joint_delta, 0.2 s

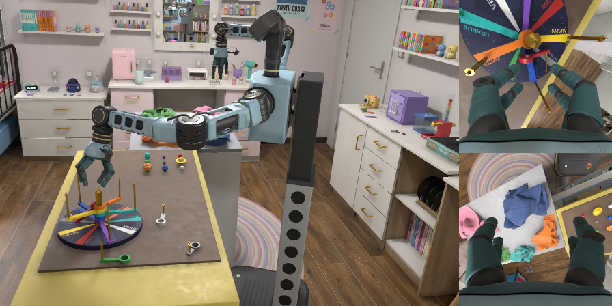R joints 15 130 -8 102 -51 91 94, 354 -442 371, 0 0 -100, 0 100 0, 112, tips 19 -66 131, 19 66 131, -19 66 131, -19 -66 131. L joints 75 60 -74 75 -114 87 62, 553 480 153, 13 25 -96, 64 72 27, 43, tips 18 30 131, 19 -29 131, -19 -30 131, -19 30 131. Torso joints 726. Base. Camera -134 1639 766, 18 -92 -36, -98 -22 5

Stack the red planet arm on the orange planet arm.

L476489492497479471559502t500501500i500499500m500499500r500501500 B500500500
